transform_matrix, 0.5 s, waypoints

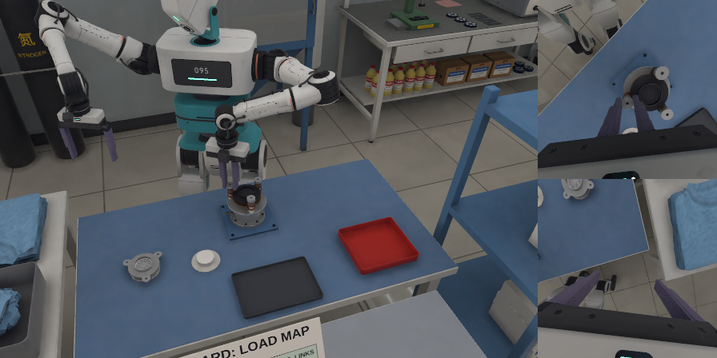R 395 -321 227, 0 0 -100, 0 -100 0, 128. L 393 130 145, 0 0 -100, 16 99 0, 26. Base. Camera 1463 395 1068, -77 -10 -63, -13 99 0
right matrix: 1.000 0.000 0.001 0.395 0.000 -1.000 0.001 -0.321 0.001 -0.001 -1.000 0.227; gripper: 0.128
left matrix: -0.987 0.158 0.002 0.393 0.158 0.987 0.000 0.130 -0.002 0.000 -1.000 0.145; gripper: 0.026
base: 0.000 0.000 0.000

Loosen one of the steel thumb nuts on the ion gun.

right matrix: 1.000 0.000 0.005 0.395 0.000 -1.000 -0.001 -0.321 0.005 0.001 -1.000 0.226
left matrix: -0.585 -0.811 0.001 0.394 -0.811 0.585 0.001 0.130 -0.001 0.000 -1.000 0.145; gripper: 0.000
